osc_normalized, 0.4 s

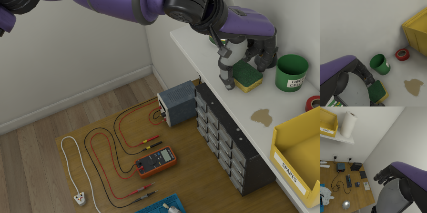R 553 104 184, 0 0 -100, 100 0 0, 168, tips 26 -19 216, 37 182 218, 7 183 219, -22 184 213, -49 181 180. L 724 904 34, 1 0 -100, -63 -78 -1, 52, tips 26 -28 218, 26 -136 219, 11 -76 130, -17 -70 115, -37 -69 104. Camera 831 221 745, -32 55 -77, 92 36 -13

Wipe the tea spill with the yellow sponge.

[0.000, 0.000, 0.000, 0.000, 0.000, 0.000, -1.00, 0.000, 0.000, 0.000, 0.000, 0.000, 0.000, 0.000, 0.000, 0.000, 0.000, 0.000, 0.000, 0.000, 0.000, 0.000, 0.000, 0.000, 0.000, 0.000, 0.000, 0.000, 0.65, 0.001, -0.101, 0.001, 0.001, 0.104, 0.000, 0.000, 0.000, 0.000, 0.000, 0.000, 0.000, 0.000, 0.000, 0.000]
